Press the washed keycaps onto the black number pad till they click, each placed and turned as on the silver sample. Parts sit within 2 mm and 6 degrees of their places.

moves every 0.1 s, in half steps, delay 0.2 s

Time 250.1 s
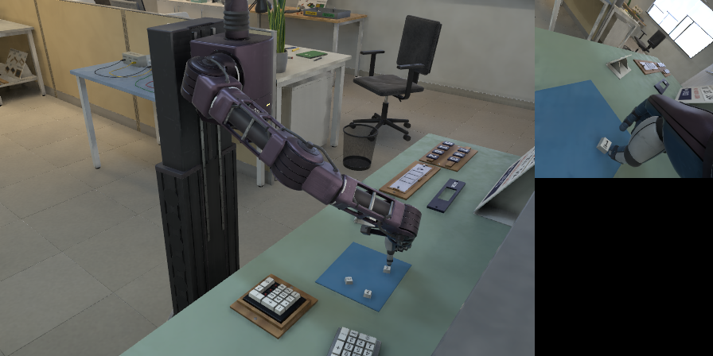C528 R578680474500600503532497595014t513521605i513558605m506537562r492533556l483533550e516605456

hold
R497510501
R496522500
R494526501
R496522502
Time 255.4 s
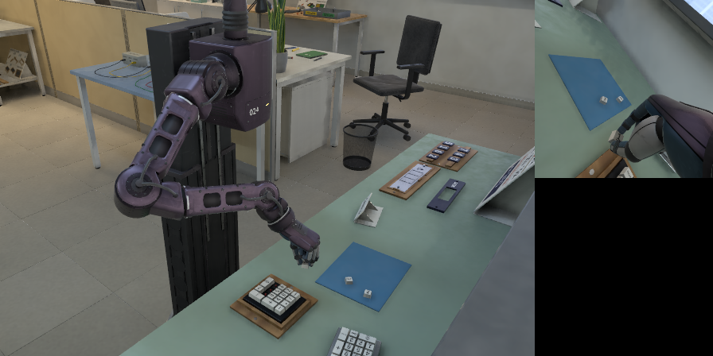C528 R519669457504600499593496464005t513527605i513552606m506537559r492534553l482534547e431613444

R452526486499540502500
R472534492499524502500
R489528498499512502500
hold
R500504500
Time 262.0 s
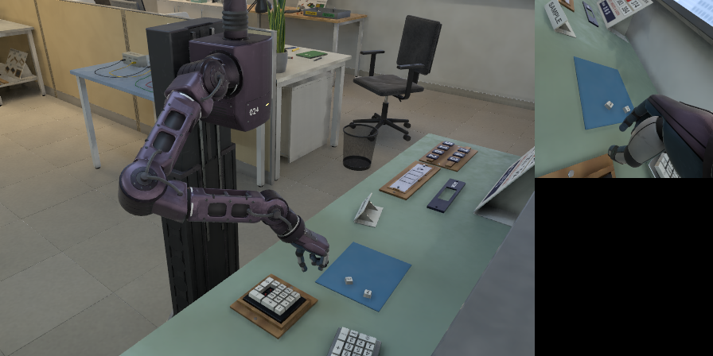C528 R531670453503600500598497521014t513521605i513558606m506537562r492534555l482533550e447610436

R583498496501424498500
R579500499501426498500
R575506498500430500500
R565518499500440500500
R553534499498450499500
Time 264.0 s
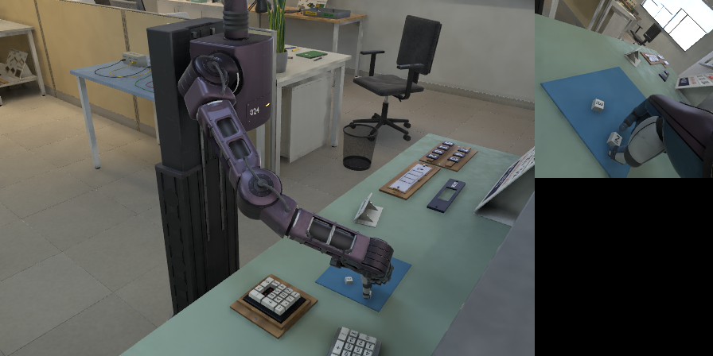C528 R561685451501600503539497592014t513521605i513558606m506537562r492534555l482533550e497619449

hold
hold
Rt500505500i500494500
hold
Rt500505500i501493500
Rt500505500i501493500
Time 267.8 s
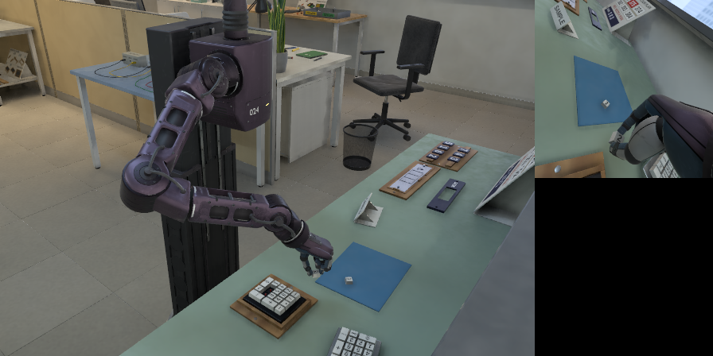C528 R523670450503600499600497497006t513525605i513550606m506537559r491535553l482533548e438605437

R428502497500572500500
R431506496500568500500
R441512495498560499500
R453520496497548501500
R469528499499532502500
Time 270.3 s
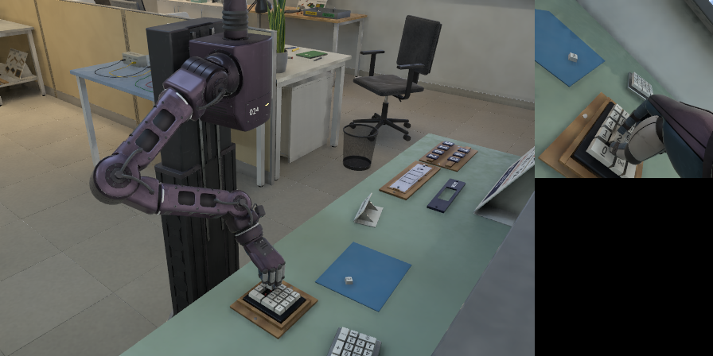C528 R503678449502600498576497435006t513525605i513550606m506537559r491535553l482533548e424609446

Rt500496500i500503500
Rt500494500i500505500
R501502503t500493500i500507499m500500501r500500501l500500501
Rt499493500i499505499m500500502r500500502
Rt499494501
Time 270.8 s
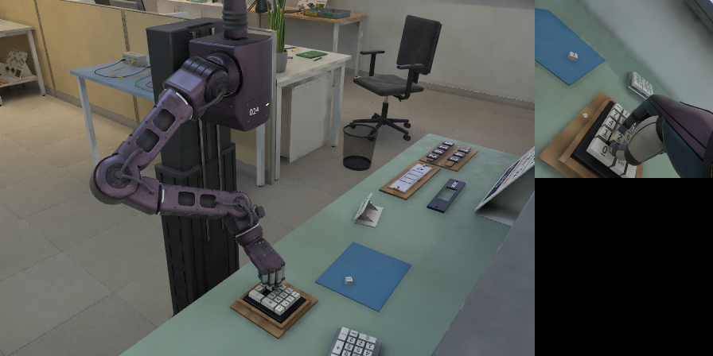C528 R503678448502600498576497435010t513523604i513554606m506537559r491535553l482533548e424609446

Rt500494500l501500501
Rt499495501i500500501m499500501l501500501
Rr500499501
R497494505506500506500m500500501l500500501
R490490508510500514500t500496501i500499500m500500501
R486488510514500516500t500501500
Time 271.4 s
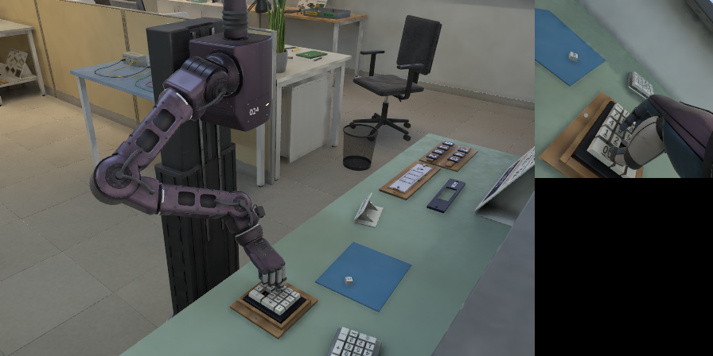C528 R503678449500600500576500435019t512517605i513558606m505537562r491534555l482533550e424609446

R484492514514500516500t500504500
R489496510t500505500
R497498505504500505500
hold
hold
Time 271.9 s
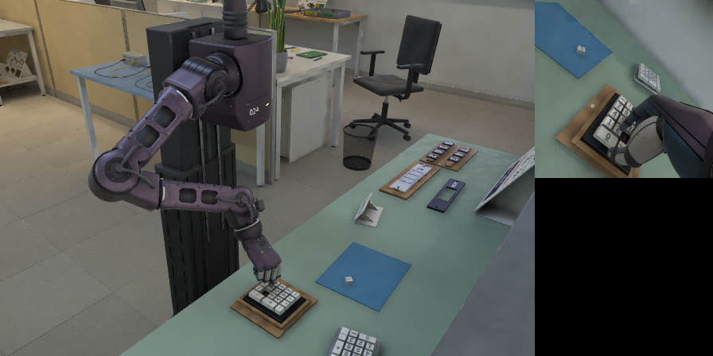C528 R499677451491599508575512435015t512520605i513558606m505537562r491534555l482533550e425605443

R501502503
R501506503
R501510503
R502510501
R501512503
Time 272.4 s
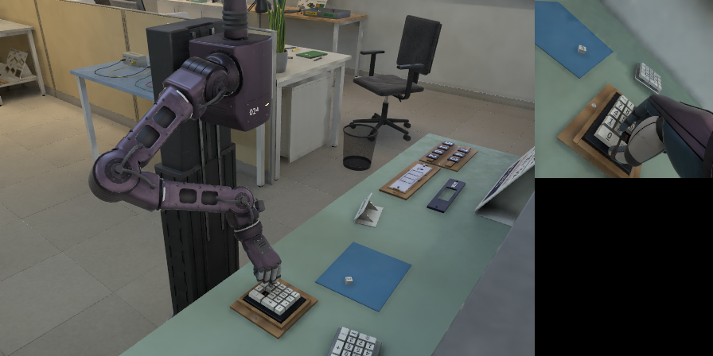C528 R499678452491599508575512435014t512521605i513558606m505537562r491534555l482533550e425606444

R501516503
R499516502i500501500
hold
Ri500503501
hold
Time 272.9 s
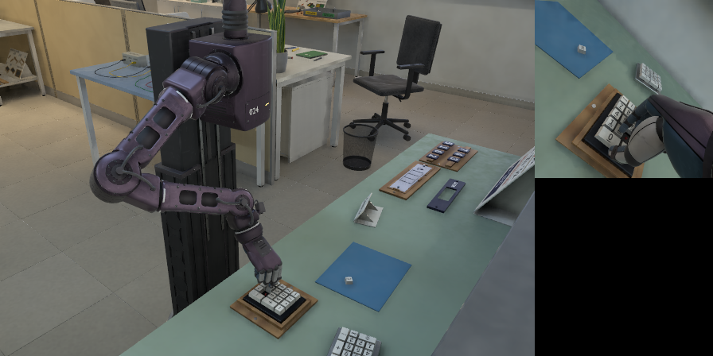C528 R500678451492599507575510435013t512521605i513555604m505537562r491534555l482533550e425607444

Ri500504501
R497506505i500505502
R497496505
R502482504499498502500
R509464504497496498500i500503501
R530456509494488494500i500499499
R559464516494476491500i500498499
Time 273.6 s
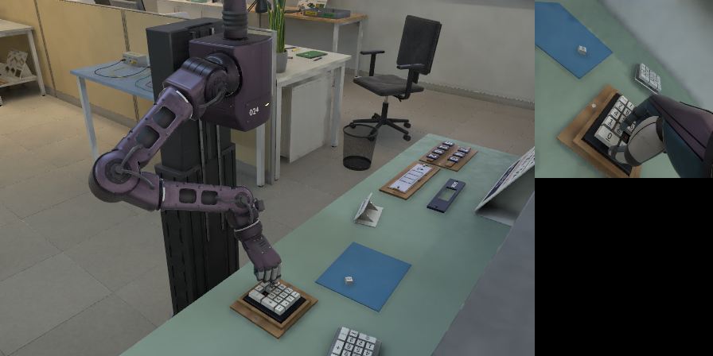C528 R500675452492600506576510436015t512521605i513560606m505537562r491534555l482533550e425605443

R589480521494462491500
R608490524495454490500i500499500
R620496527495448490500e577554499
R625500528496446488500
R625502528498446492500
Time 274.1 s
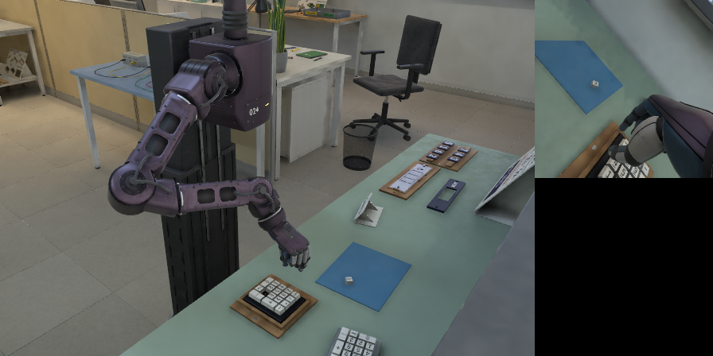C528 R522670456499600500593501463014t512521605i513558606m505537562r491534555l482533550e437616443

R620506527499448494500
R602516523499456497500
R576534518501468498500
R546546510501482498500
R520548506500492500500
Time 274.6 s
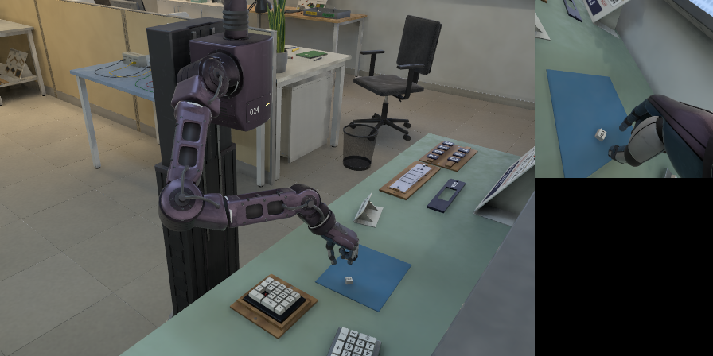C528 R550674462503600500600497504014t512521605i513558606m505537562r491534555l482533550e460623443

R505534503
R499516502
R499504502
hold
hold
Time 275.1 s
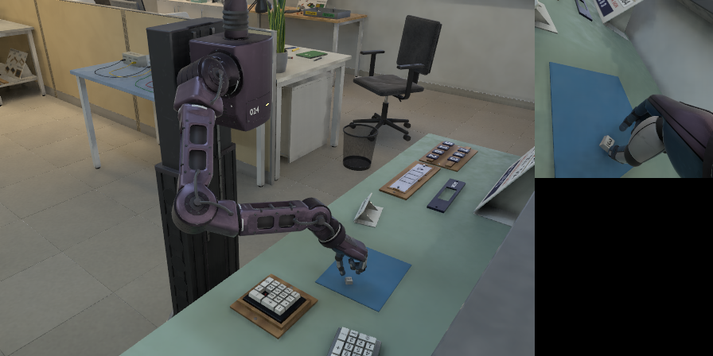C528 R551680462503600500600497506014t512521605i513558606m505537562r491534555l482533550e463626445

hold
hold
R499500502
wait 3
R501512503
R500522504
R500526504500498500500
R499522502
R501514503
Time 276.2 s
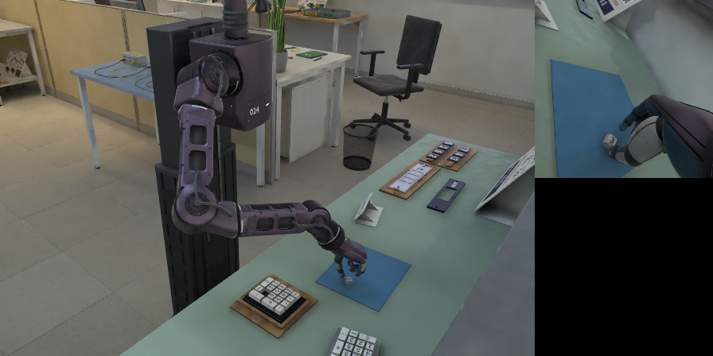C528 R551683463503600500600497506014t512521605i513558606m505537562r491534555l482533550e463627447

R501508503
hold
hold
hold
Rt500506500i500494500
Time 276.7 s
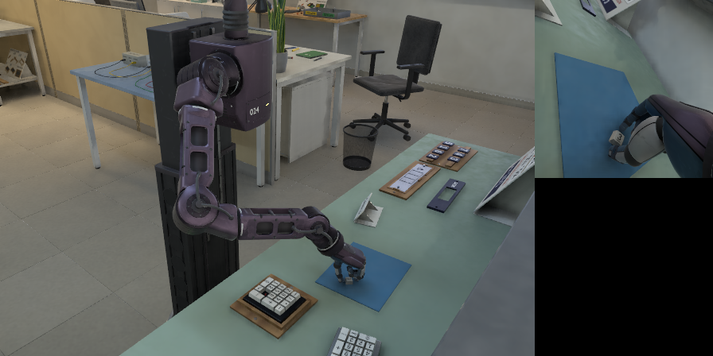C528 R551686463503600500600497506014t512521605i513558606m505537562r491534555l482533550e463628447

hold
Rt500507500i500494500
Rt500506500i500494500
Rt500503499i500496499
Rt501504498i501495498m500500499r500500499l500500499
R500498500i501496498m500500498r500500498
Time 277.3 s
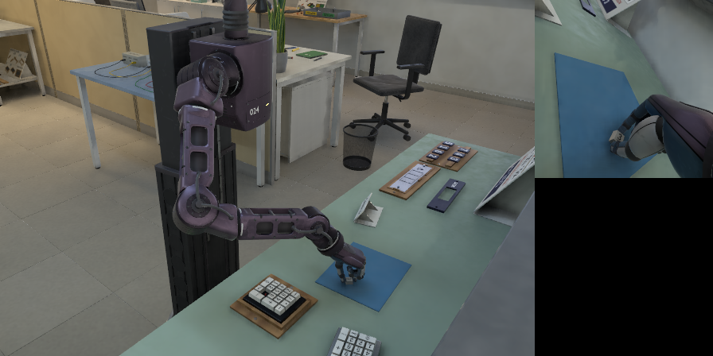C528 R551686463503600500600497506005t512527605i513552606m505537562r491534555l482533550e463628447

R500492500l501500498
R501486503t500504499m500500498r500501498
R501482503
R501478503
R502478501
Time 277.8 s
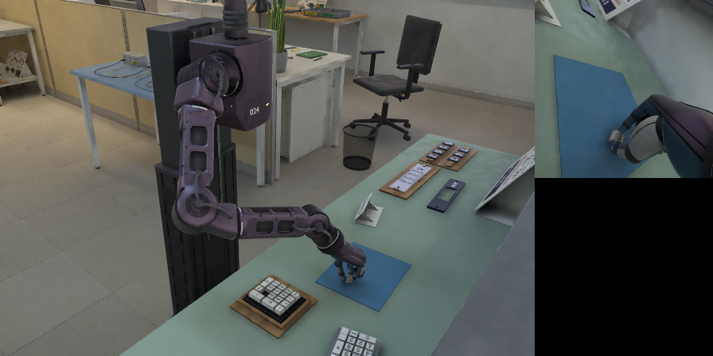C528 R551683463503600500600497506006t512526604i513551605m505537560r491534553l482533548e463627446

R501484503
R499492502
hold
hold
hold
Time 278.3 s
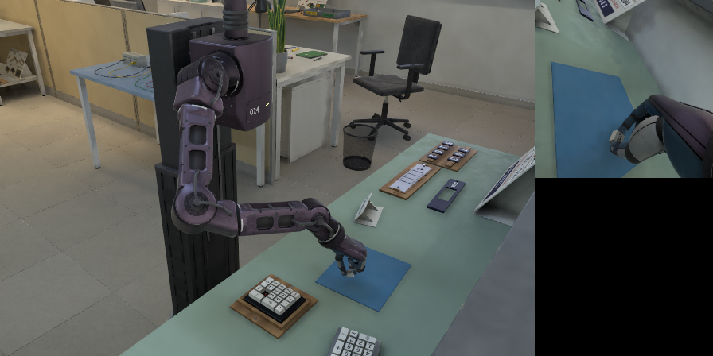C528 R551680463503600500600497506006t512526604i513551605m505537560r491534553l482533548e462626446

R499478502500502500500
R491456499500504500500
R468446491500514500500
R441452481500526500500
R411470472500538500500
R391486466500548500500
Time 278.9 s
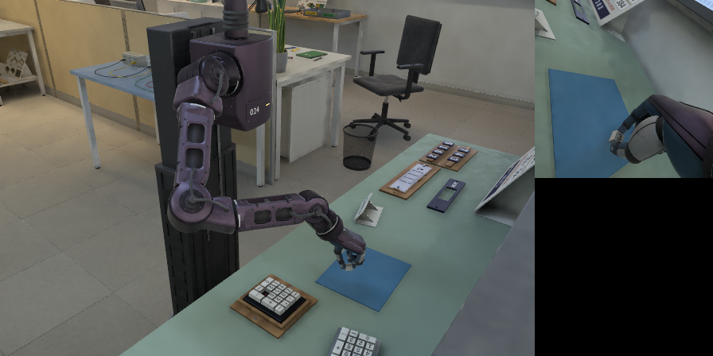C528 R545672461503600499600497497005t512526604i513551605m505537560r491534553l482533548e456622443

R380496461500554500500
R377500459500554500500
R383502460500552500500e412430496
R388504464499550502500
R406510468499542502500
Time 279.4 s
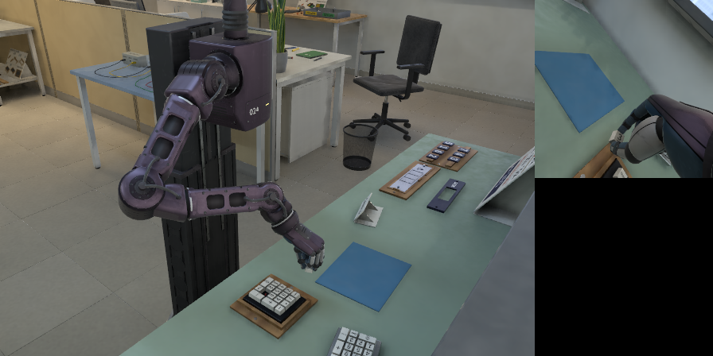C528 R519670452504600499591496459005t512526604i513551605m505537560r491534553l482533548e431610443

R425520476500534500500
R453530484500522500500
R477534492499512502500
R494524498
R499510502
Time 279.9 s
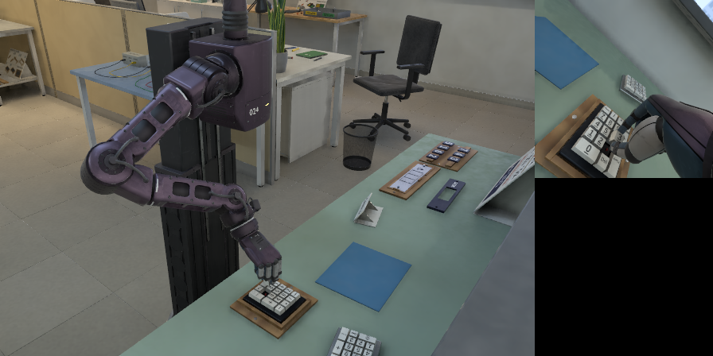C528 R500674445503600498575496434005t512526604i513551605m505537560r491534553l482533548e422602443

hold
hold
R503504499500498500500
R503510499
R503510499
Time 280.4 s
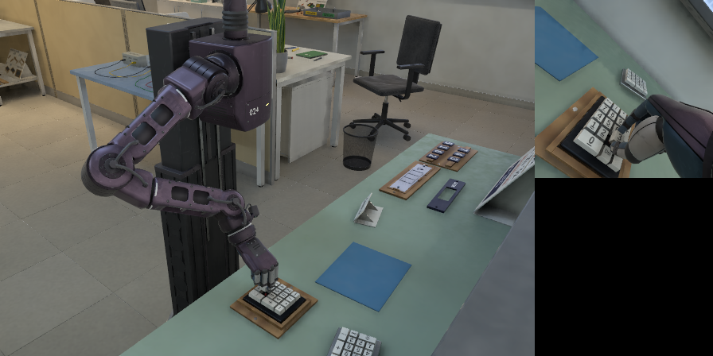C528 R499676445503600497575496434005t512526604i513551605m505537560r491534553l482533548e422603444

R502508501
R502506501
R502506501t501503500i500498500m500500499
Rt500501500i500499500m500500499
Rt500499500i500501500m500500501
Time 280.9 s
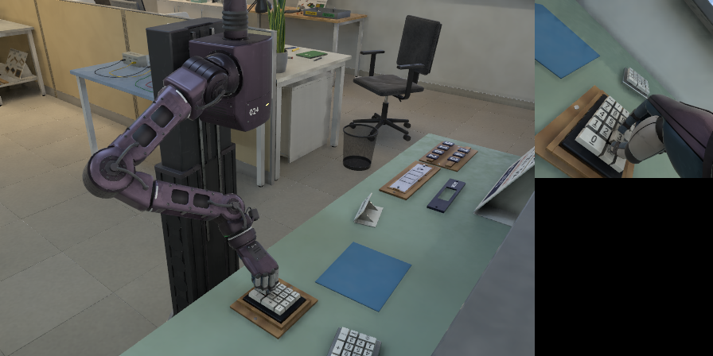C528 R500678445503600497575496434006t512526605i513552605m505537560r491534553l482533548e422605445

Rt500496500i500503500m500500501
Rt500495500i500505500
Rt500495500
Rt500495500
Rt500495500
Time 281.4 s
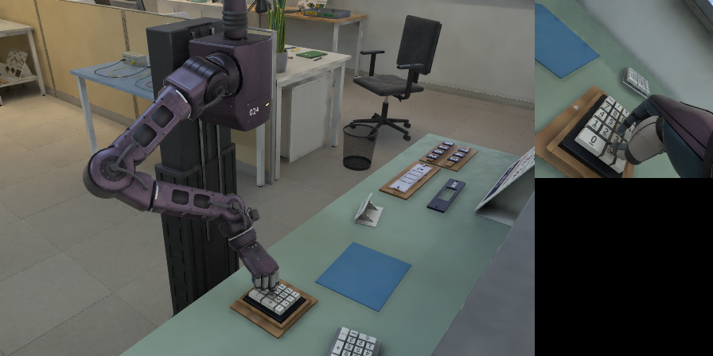C528 R500678445503600497575496434009t512525604i513556606m505537560r491534553l482533548e422605445

Rt500495501
Rt500495501
R501500503t500495501
R497496505506500506500
R493490507510500514500t500495501
R488488511514500516500t500498500
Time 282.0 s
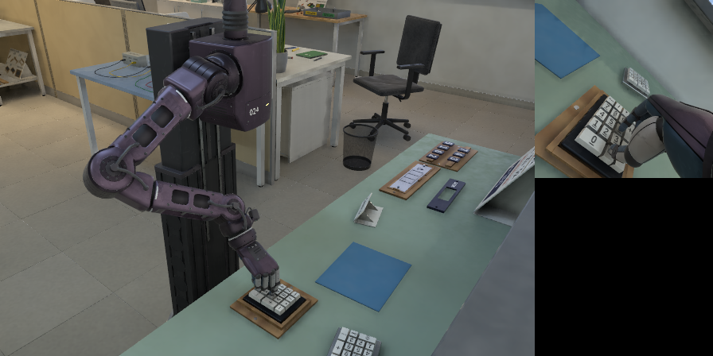C528 R500678445502600498575497434013t512522604i513557606m505537560r491534553l482533548e423604444

R486492515514500516500t500502500m500500501r500500501l500500501
R490498512510500511500r500500502
hold
Rm500500501l500500501
Rt500501500l500500501
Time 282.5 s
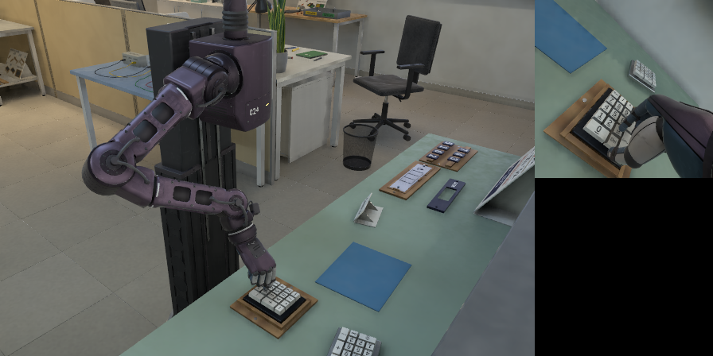C528 R496677448491599508575512434015t512520605i513557606m505537561r492534554l482533549e424601442

hold
hold
Rr500499501
R503500499
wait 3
R507500497494500494500
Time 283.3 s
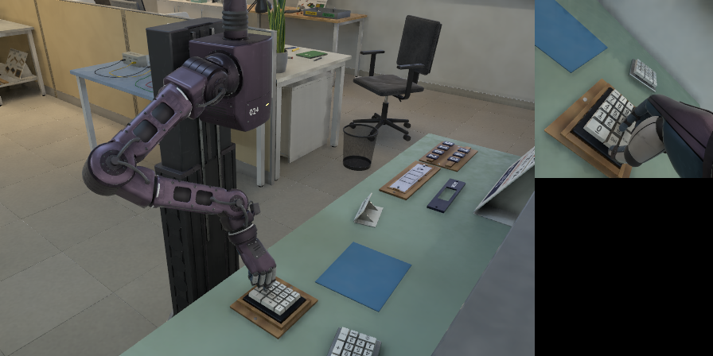C528 R497677448491599508575512434014t512521605i513557606m505537562r492533556l482533550e424601442

R512500493489498488500
R514502490485498483500
R514502490486500484500t500506500i500494500
R509502494490500489500
Ri500493500
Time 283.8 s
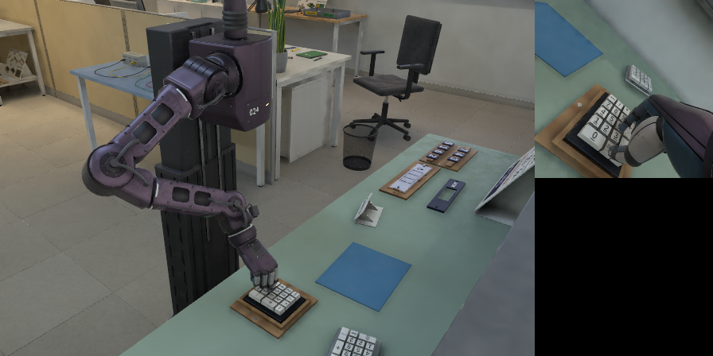C528 R499677445501600499576499435013t512522605i513557606m505537562r492533556l482533550e423603444

Rt500504500
Rt501510497i502489496r500500499
Rt500503500i500498500
hold
R502502501
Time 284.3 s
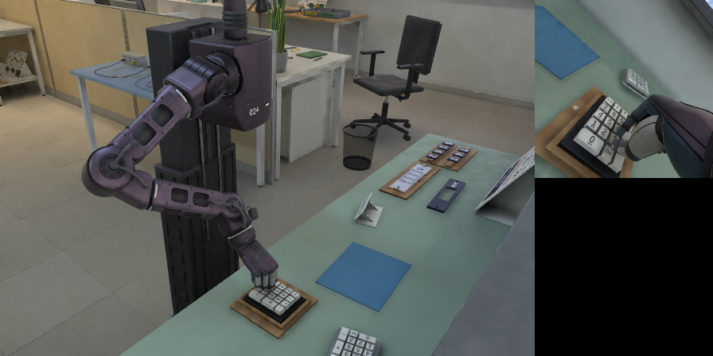C528 R500677445503600497576496435000t513532603i514545604m505537562r492533555l482533550e422604444

R502506501
R502508501r500500501
R502506501
hold
R502502501500502500500
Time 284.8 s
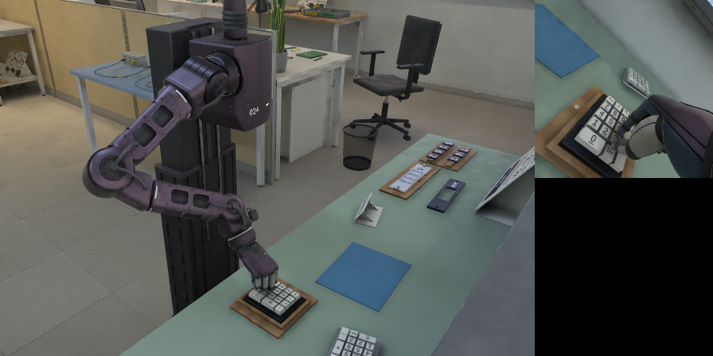C528 R500678445503600497576496435000t512530605i513549606m505537562r492533556l482533550e422605445

R502502501500508500500
R502502501500516500500
R502502501500518500500
R501502503500518500500
R501502503500512500500
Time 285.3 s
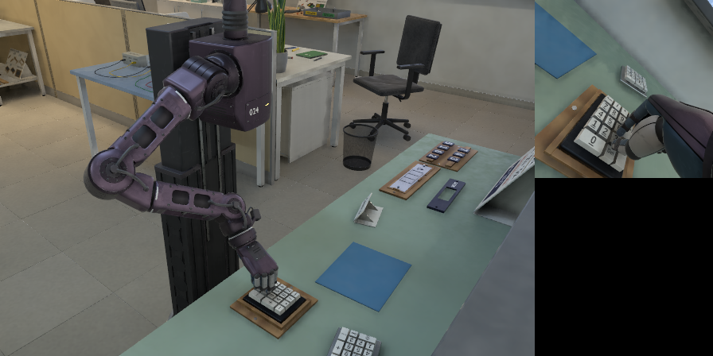C528 R499678445503600497570496429000t512530605i513549606m505537562r492533556l482533550e422607446

Rt502498499i500502499
R502500501t502497500
R502498501t502494500i499505500
R502496501t501489500i499508500
R502494501t500492500
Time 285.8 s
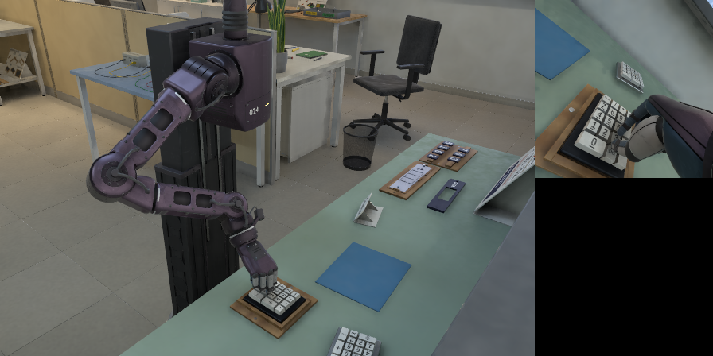C528 R499678445503600497566496425005t513527604i513551605m505537562r492533556l482533550e422609447

Rt499496500
R502496501501500503500
R500496504506500506500
R495494508512500510500
R490496515516500515500
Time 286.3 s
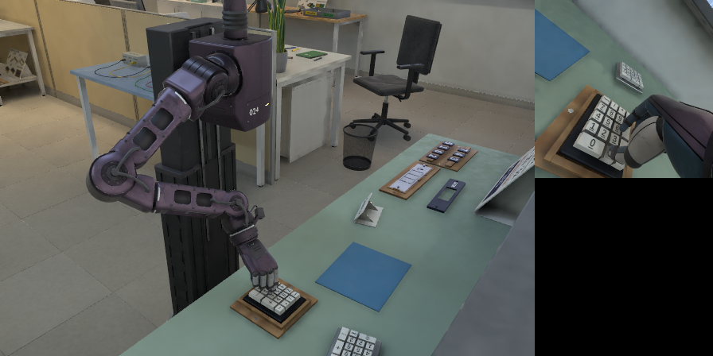C528 R499677445501600498566498425014t513521604i512557605m505537562r492533556l482533550e423608446

R488496519516500515500
R491498513511500509500
hold
hold
hold
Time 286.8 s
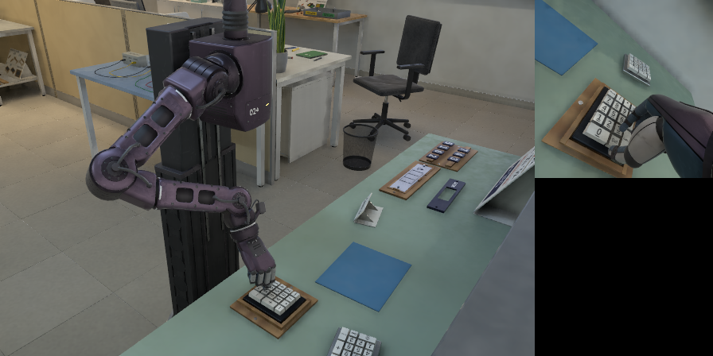C528 R497677448492599509566512425014t513521604i512557605m505537562r492533556l482533550e424605444

R506500494493500496500
R511502490488500490500
R513504487484500485500
R513504487484500485500t500505500i500496500
R510502492489500491500
R506500499495500497500t500505500i500496500
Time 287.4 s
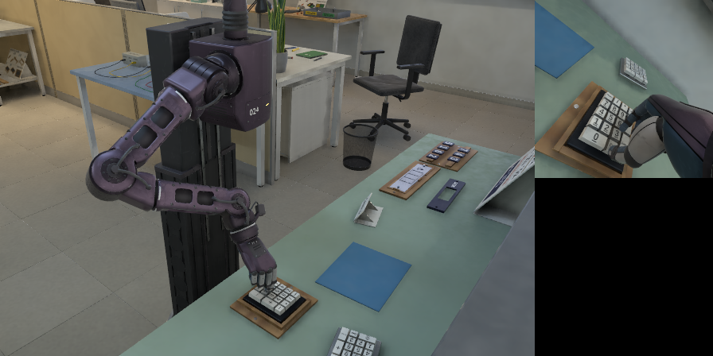C528 R499677446500600501566501425014t513521604i512557605m505537562r492533556l482533550e423607446

Rt500504500i501496500
Rt500504500i501496500
Rt500502500i500497500
Rt501509497i501491497r500501499
Rt500502500i500498500
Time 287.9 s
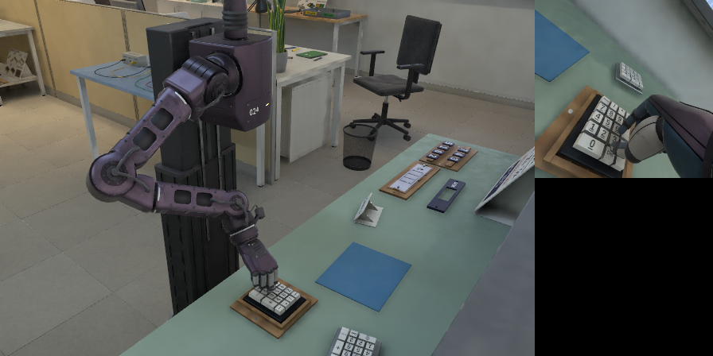C528 R500677445502600497566496425004t513528604i513551605m505537562r492533556l482533550e422608447

Rt501512496i502489496m500499499l500500499
Rt502521490i504481490m500500497r500500497l500500498
Rt499497501i499503501m500500501r500500501l500500501
R502502501t500498501i500502501m500500499r500500499l501500499
R502506501t500497501i500503501m500500499r500500499
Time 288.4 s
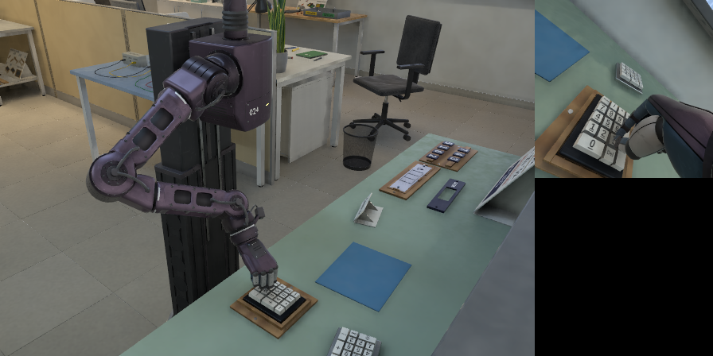C528 R500677445502600497566496425000t513536602i514543603m505537560r492534554l482533549e422608447

R502508501t500496501i499504501m500500501r500500501l500500501
R500506500t500497501i499503501
Rm500500502e503496495
R502500501500502500500
R502500501500508500500
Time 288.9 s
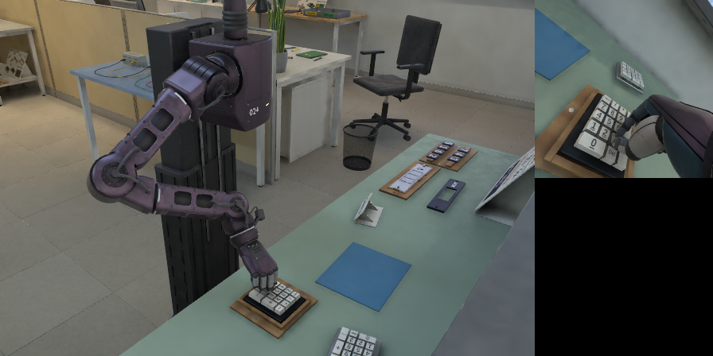C528 R499679445502600497566496425000t513531604i513549605m505537562r492534555l482533550e422609447

R501500503500516500500
R501500503500520500500t500499500
R502502501500518500500
R502502501500512500500
R502500501t500497500i500502500
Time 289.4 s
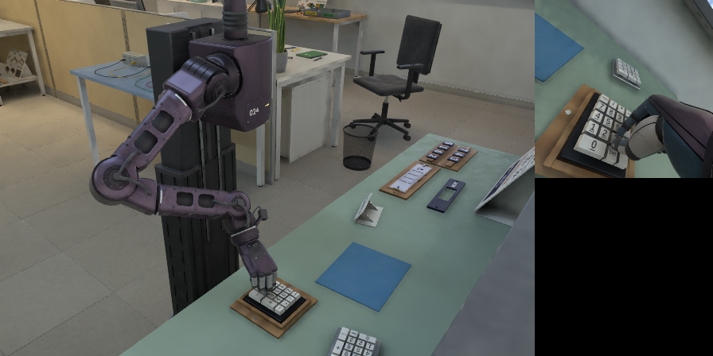C528 R499678445502600497558496418000t513530604i513549605m505537562r492534556l482533550e423613449

R502498501i500503500
R502496501t500491501i499508500
R502494501t500488501i499509500
R502494501t500491500i499506500
Rt500497500
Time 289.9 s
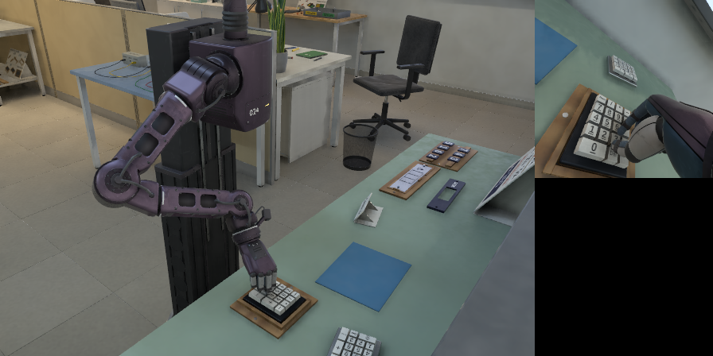C528 R500678445502600497555496416007t513525604i513553605m505537562r492534556l482533550e423613449

R501498503502500501500t500501500
R498496506507500504500
R496494509512500510500
R493494515517500514500
R491496518519500512500
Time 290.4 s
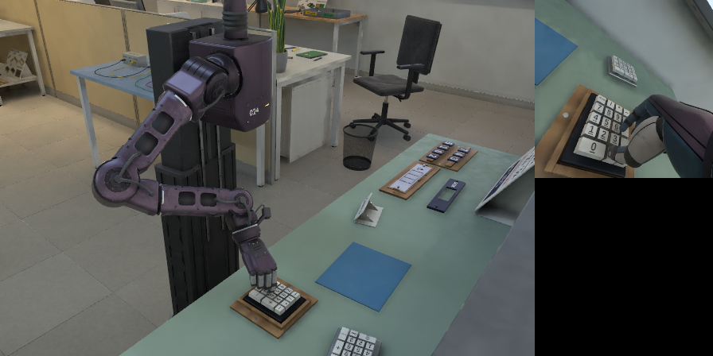C528 R499677446500600500555500416014t513520605i512557605m505537562r492534556l482533550e424612448

R493496515512500508500
hold
hold
hold
R502506501
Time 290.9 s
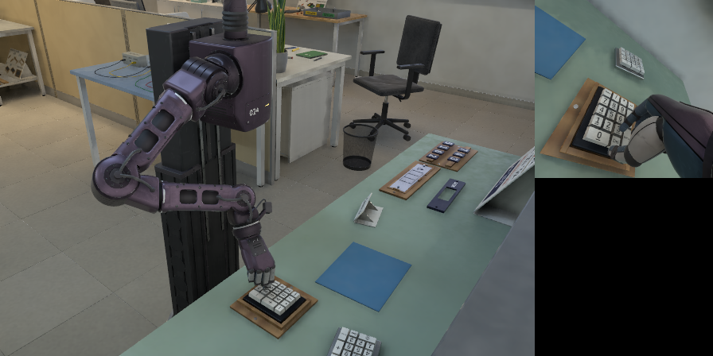C528 R497676449493599510554512417014t513521605i512557605m505537562r492534556l482533550e424610446

R503510499
R503510499
R502508501
R501512503
R499516502
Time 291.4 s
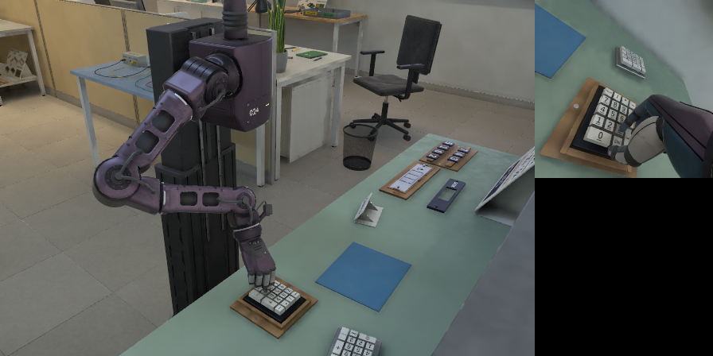C528 R498678448494599509554511417014t513521605i512556605m505537562r492534556l482533550e425611447

R499516502i500502501
hold
Ri500504502
Ri500505502
Ri500506502
R497508505
R497498505i500507502
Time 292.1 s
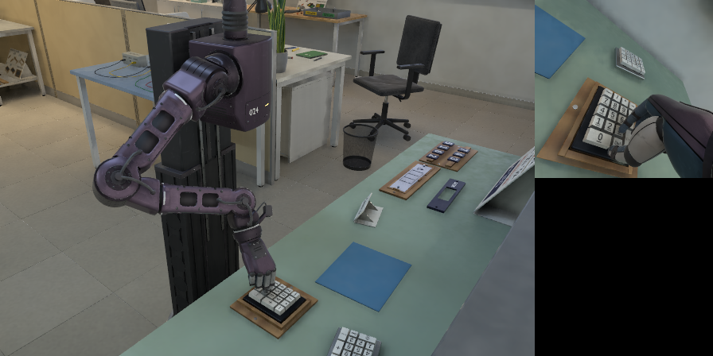C528 R498678448495600508554510417013t513521605i513555605m505537562r492534556l482533550e424612447

R498480503502500501500t500489500i500519501
R502458501497498498500t500486500i501524499
R507446497493486496500i500514499
R511452490492466495500i500502499
R515456481492450495500i499495500
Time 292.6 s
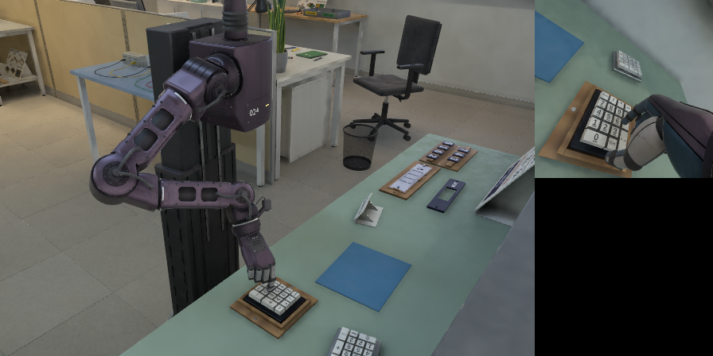C528 R498670448496600506560507420036t513508605i513577605m505537562r492534556l482533550e424606445

R518454476493440493500
R518448476494442491500
R516446479495448490500
R512450484497456491500
R509460489498468496500
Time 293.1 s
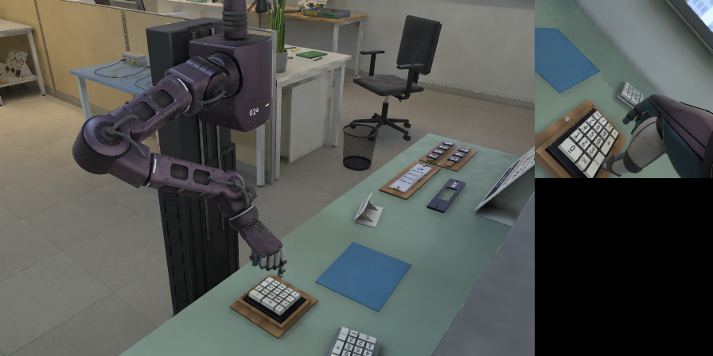C528 R501659442501600499588498452036t513507605i512572605m505537562r492534556l482533550e426579436

R507474493500480500500
R505488496500490500500
hold
hold
hold
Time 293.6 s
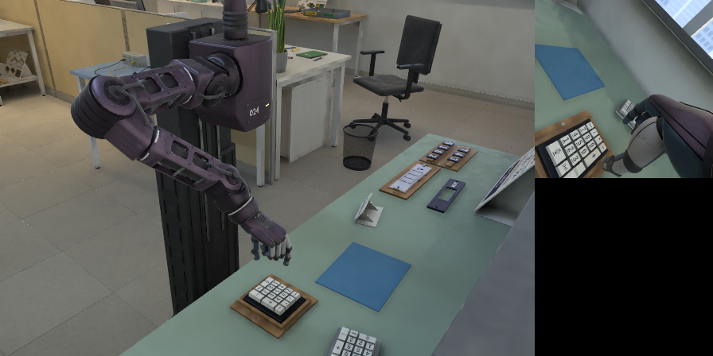C528 R503654440503600498595496468036t513507605i512572605m505537562r492534556l482533550e430567434

hold
hold
hold
hold
hold
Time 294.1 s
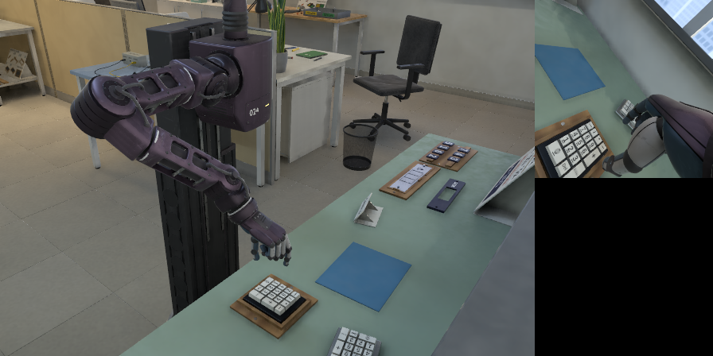C528 R503654440503600498595496468036t513507605i512572605m505537562r492534556l482533550e430567434

hold
hold
hold
hold
hold
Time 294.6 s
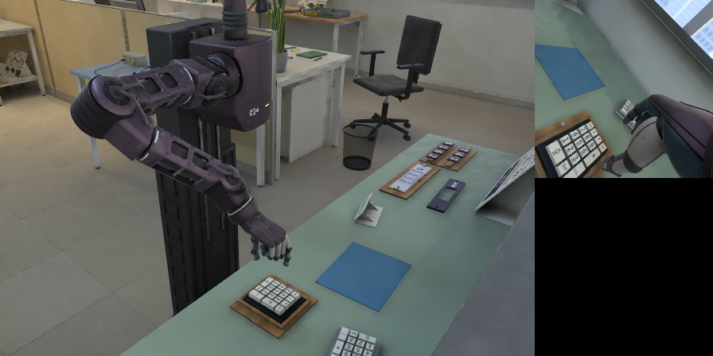C528 R503654440503600498595496468036t513507605i512572605m505537562r492534556l482533550e430567434

done
